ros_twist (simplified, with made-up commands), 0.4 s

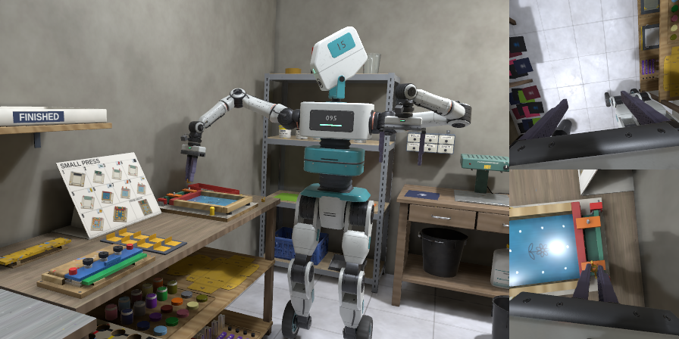R 306 -658 899, 17 -5 -98, -26 -97 0, 16. L 380 330 1079, 0 0 -100, 0 -100 0, 128. Base. Camera 2056 459 1275, -91 -40 -15, -40 91 3

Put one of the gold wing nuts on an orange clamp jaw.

right_twist: {linear: {x: 0.001, y: 0.002, z: -0.012}, angular: {x: 0.00, y: 0.00, z: 0.00}}
right_gripper: {position: 0.000}
left_twist: {linear: {x: 0.000, y: 0.000, z: 0.000}, angular: {x: 0.00, y: 0.00, z: 0.00}}
left_gripper: {position: 0.128}
cmd_vel: {linear: {x: 0.000, y: 0.000}, angular: {z: 0.000}}
